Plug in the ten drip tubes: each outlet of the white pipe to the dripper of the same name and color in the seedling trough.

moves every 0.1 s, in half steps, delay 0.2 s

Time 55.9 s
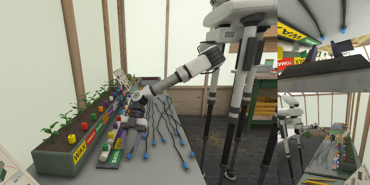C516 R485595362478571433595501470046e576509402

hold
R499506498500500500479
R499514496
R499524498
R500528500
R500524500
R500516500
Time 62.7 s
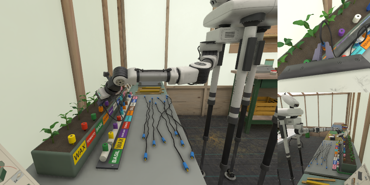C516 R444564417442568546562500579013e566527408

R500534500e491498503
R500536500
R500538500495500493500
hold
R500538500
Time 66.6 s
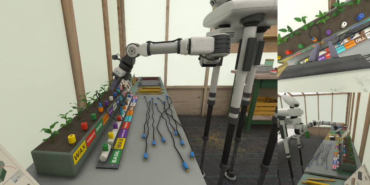C516 R463545431449585515529500596031e580493402

R533490584496466478500e463482522
R533494584498468477500e453488528
R532496586498468477500e447498530
R532496586500466477500e445496535
R532498586502466478500e442500539
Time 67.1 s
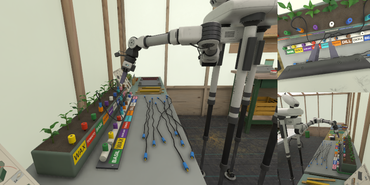C516 R471543451463593501503500600031e574485408

R531500584502466478500e444508538
R532502586504466477500e443506543
R530506587504468477500e448500545
R532506586507468478500e455494545
R532508586509466479500e457500544
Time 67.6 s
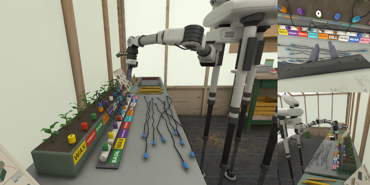C516 R480543475486599495470500596031e557485420

R530508585509466479500e458504543
R530512585509468479500e462508540
R530514585512468481500e465512537
R530516587515466482500e471516530
R530518587515466482500e473518529
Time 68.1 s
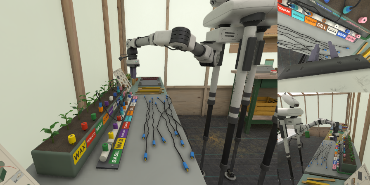C516 R487545495503600501446501584031e548486429

R530520585515468484500
R530522585516468486500
R529526583518466485500
R529530583519466487500e485526512
R528534581519468489500
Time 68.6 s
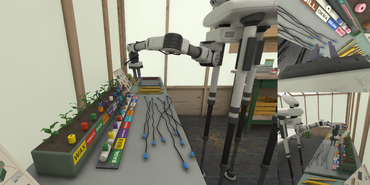C516 R495550518515597517424500565031e541491436

R530538581519468489500
R528544575522466490500
R527550573522466490500e495538498
R524554570522468492500
R522562564521468494500
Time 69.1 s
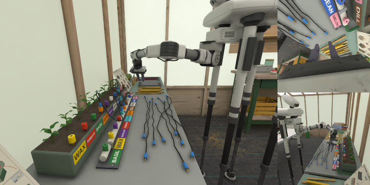C516 R502560538517591539408500540031e537500439

R521568556522468496500e500534494
R517576547524466495516e500532496
R514580537525466497500
R510584528523468500500
R508576516520472501500
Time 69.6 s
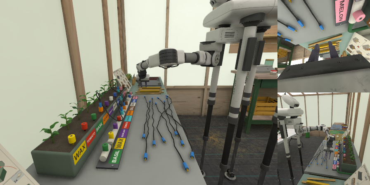C516 R507579554506579561400501508031e537511438

R503562509517476500500e504526494
R501542504511484500500e501508497
R503526501507492502500
R500510500503496501500
R499504498
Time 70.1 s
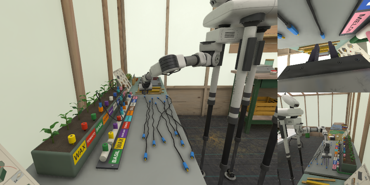C516 R508594556494570571400501491044e537518437

hold
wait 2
R498504501500502500479
R498508501500506500500
R498510501501510502500
R498508501501514502500
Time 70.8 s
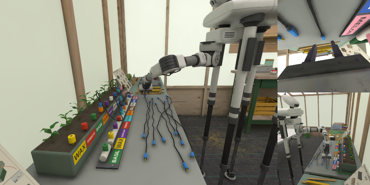C516 R507595556494570571400501491047e537519437

R500506500500512500500
R500506500500508500500
R500514500
R500522500
R500524500
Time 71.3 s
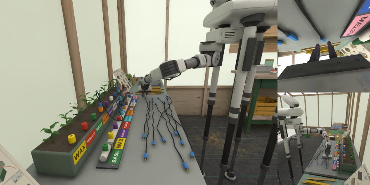C516 R507596556499570571400500499026e538525436

R500518500
R500510500
hold
hold
R500500500500502500475
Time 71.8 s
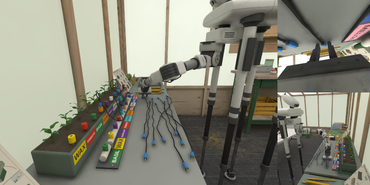C516 R507601556499570571400500500026e538528437

hold
hold
hold
hold
hold
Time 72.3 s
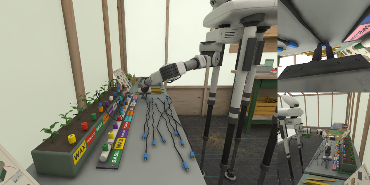C516 R507601556500570571400500501013e539529437

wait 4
R499482498494502500500e492472507
R499464496487506500500e487452511
R495452491479512501500e482436520
R494450485473518502500e481434524
R492448478469522503500e483426528
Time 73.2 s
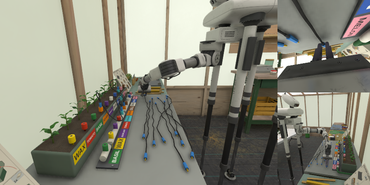C516 R507596556502574567400499503013e537524438

R491448471468522506500
R490450467466522506500
R489454464466522506500
R485460459467522508500
R481462456467522510500
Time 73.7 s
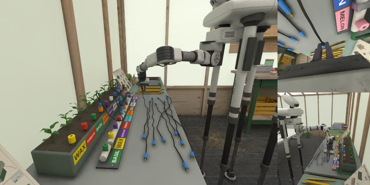C516 R505583549509590543403499522013e533506444

R481466454468522512500
R478468453468520512500
R477472451469520514500e505446526
R476476452470522516500e504462518
R475478450470522518500e503482507
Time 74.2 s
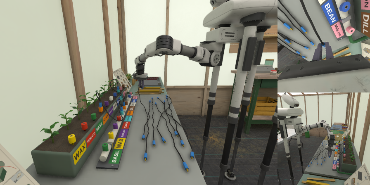C516 R501574538506599515409499540013e533492451

R473482450470522518500e500500500
R468484450472522517500e499504498
R469488452473522519500e502494499
R465492453474522521500e501498497
R464494454474522522500e501500497
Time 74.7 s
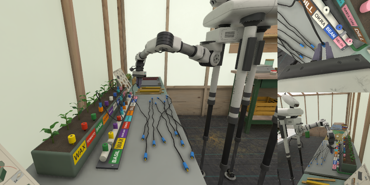C516 R494569525492599489418499558013e534488452

R462500455474522522500
R459504458477522524500e502504493
R456508463477522525500e497518493
R456514467477520525500
R454522474480522527500
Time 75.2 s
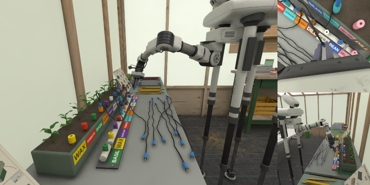C516 R484569513469591472432499573013e534487452

R457528482482522526500
R466532489486520525500
R475530496488516519500
R485522499490510514500
R492514501495506508500e495504510
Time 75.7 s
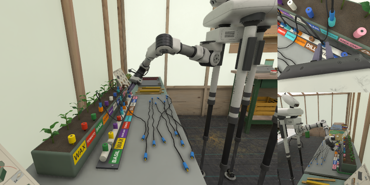C516 R473576508443574466447499585013e533492453

R498508501e498498507
hold
R502500499500500500500
hold
hold
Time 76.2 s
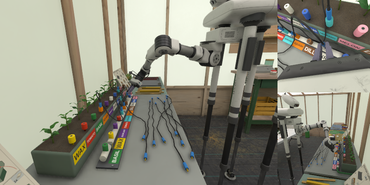C516 R472578508439571465450499586013e532492454

hold
R503510501499500503500
R503518501498500505500
R503520501
R500514500498500501500
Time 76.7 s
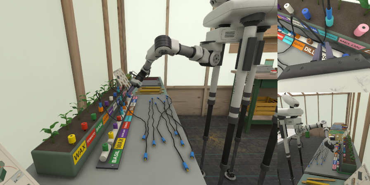C516 R473580508438570465450499586013e531493455

R500512500
R500512500
R500514500
R500518500501500497500
R500524500502500495500
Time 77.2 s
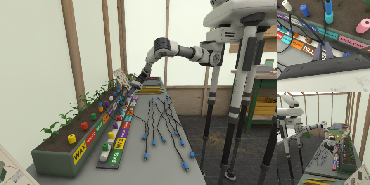C516 R473582508437569464449499586013e531495456

R500530500
R499528498502500495500
R499532498e498508501
R499534498504500492500
R499536498503500490500
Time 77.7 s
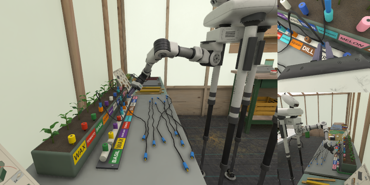C516 R473584508437569464450498586013e530497456

hold
hold
R499520498502500495500
R499512498501500497500
R499504498500500500500
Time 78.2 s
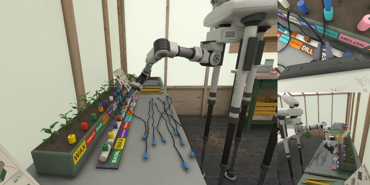C516 R473585508438570464449499586013e530497457

R497498499
R497496499500500500500
hold
hold
R499498498501500502514
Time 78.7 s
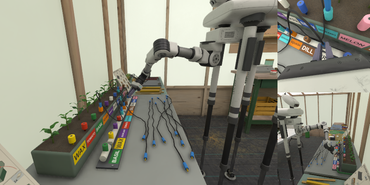C516 R473585508438570465450499586013e530497456

R499500498
hold
hold
hold
hold
R501500502499500498500
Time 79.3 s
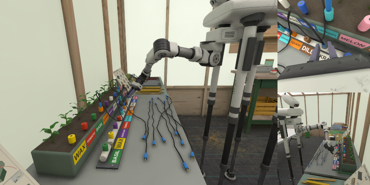C516 R473585508437569465450498586027e530497456

hold
hold
hold
R511482507500500500504
R525462510502504499500e509466497
R534440511504514492500e521456471
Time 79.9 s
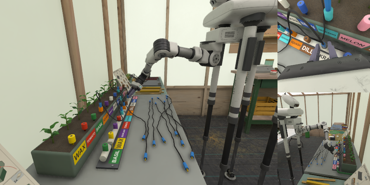C516 R473584508438570464450499586027e530497456

R536430504505522485500e534466436
R532424494508528480500e546476410
R528426483508532480500e554486403
R524428474507532478500e560492403
R523434464506532476500e563506406
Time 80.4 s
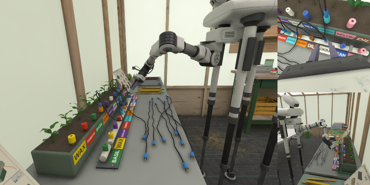C516 R482566509441578480468499595031e540488440

R520440452504532477500e566506414
R517446442502532478500e569494423
R517454436501534478500e570488436
R517462430500534477500
R514470424498532477500
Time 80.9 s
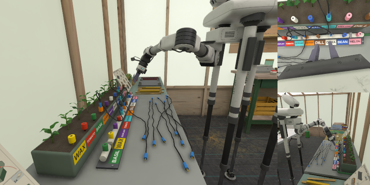C516 R487552498453588497493499600031e553488422

R514478422497532475500
R514484422495534476500
R513488420493534477500
R510492419492532478500e527504481
R510496419492532478500e522502485
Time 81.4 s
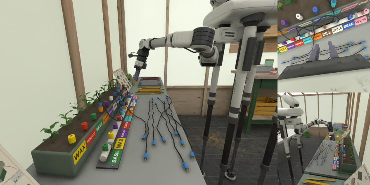C516 R491545479473596507523499597031e568489410

R512500417490532478500e517502489
R510502417490534480500e512506491
R510504417489534481500
R510506417487532481500
R510510417485532482500
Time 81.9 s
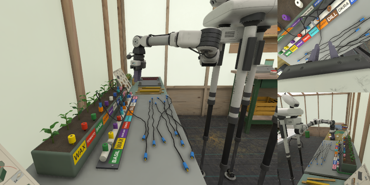C516 R494544458492600505550500587031e573491406

R508512418485532482500e501496502
R509514420483534483500e501492502
R509516420482534485500e501492502
R509520422482532485500
R509526422482532485500
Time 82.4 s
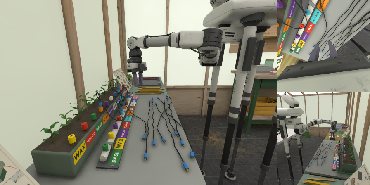C516 R497547435508599490575501566031e574491406

R507530423481532488500
R506534425481534490500e507502495
R508538429479534491500e509502495
R506542431478532491500e509504495
R507550438478532493500e511506494
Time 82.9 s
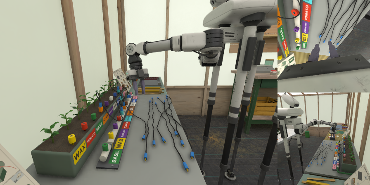C516 R499555417513595473590501544031e575492405

R506554442478534493500
R506560447479534495500
R504566454478532498500
R502572461478532499500
R501574470478534499516
